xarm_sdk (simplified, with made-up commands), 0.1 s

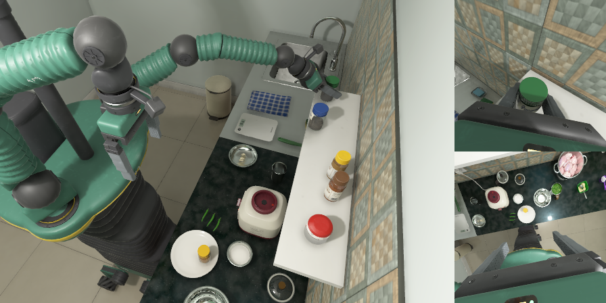R 380 -110 729, 0 0 -100, 0 -100 0, 110. L 794 488 532, 75 32 -58, 39 -92 0, 50. Camera 671 -418 1221, -19 59 -79, 95 30 0
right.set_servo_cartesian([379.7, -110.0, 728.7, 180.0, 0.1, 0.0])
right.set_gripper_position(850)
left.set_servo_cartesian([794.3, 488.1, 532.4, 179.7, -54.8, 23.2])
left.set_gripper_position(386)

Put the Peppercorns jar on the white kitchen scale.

right.set_servo_cartesian([379.4, -110.0, 728.8, 180.0, 0.0, 0.0])
left.set_servo_cartesian([793.5, 487.2, 532.3, 179.7, -54.9, 23.3])
left.set_gripper_position(307)
